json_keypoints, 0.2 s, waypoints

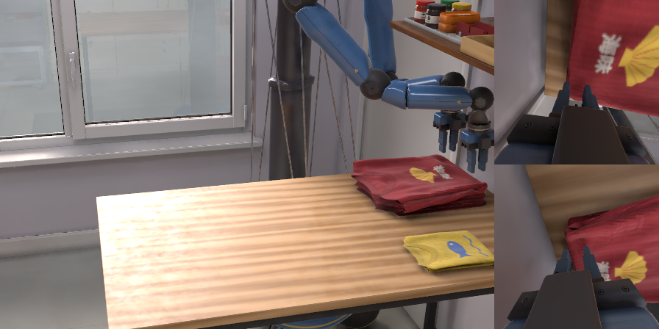R 617 33 112, 7 5 -100, -53 -85 -8, 26. L 469 120 113, 3 3 -100, -52 -85 -4, 26. Base. Camera 1446 -1881 944, -63 67 -39, 72 69 1
{"right": {"points": [608.8, 27.5, 231.9, 628.8, 53.1, 114.0, 604.4, 13.8, 110.5]}, "left": {"points": [465.0, 117.1, 233.0, 457.0, 100.3, 112.2, 481.1, 139.9, 114.0]}, "base": [0.0, 0.0, 0.000]}

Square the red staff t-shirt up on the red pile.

{"right": {"points": [605.6, 20.0, 235.4, 624.6, 45.3, 117.3, 600.2, 6.0, 114.1]}, "left": {"points": [461.7, 110.6, 237.0, 452.8, 93.3, 116.3, 476.9, 132.9, 117.7]}, "base": [0.2, 0.3, 0.001]}
